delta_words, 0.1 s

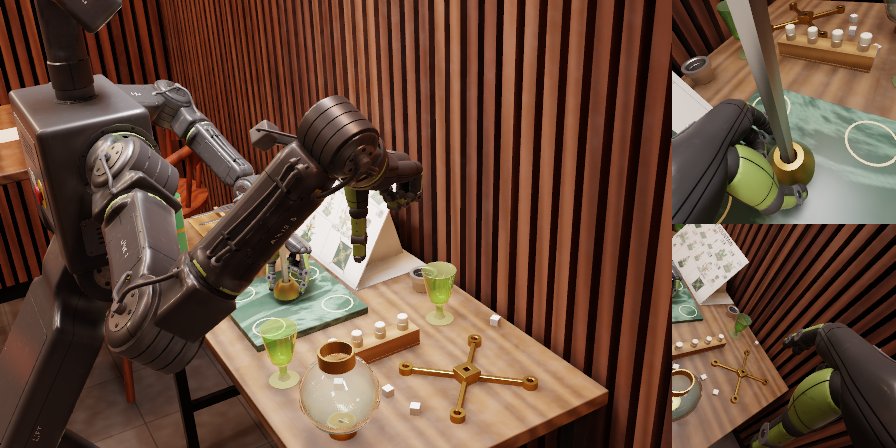R 24 421 880, 4 97 22, 43 -22 88, 96, tips 15 -12 123, 24 105 124, 6 106 125, -10 40 66, -21 39 60. L -157 812 1415, -15 89 -44, -96 -2 28, 32, tips 15 -14 125, 15 -76 125, 7 -45 63, -10 -43 56, -22 -42 50. Base. Camera 858, -3 43 90, 100 7 0

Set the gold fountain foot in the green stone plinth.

R right 0t500500500i499500500m500500500r500500500l500500500 L down 15 away 1 tipaway 0 close 15t502481497i502517497m500500500r499500501l501501501 B500500500
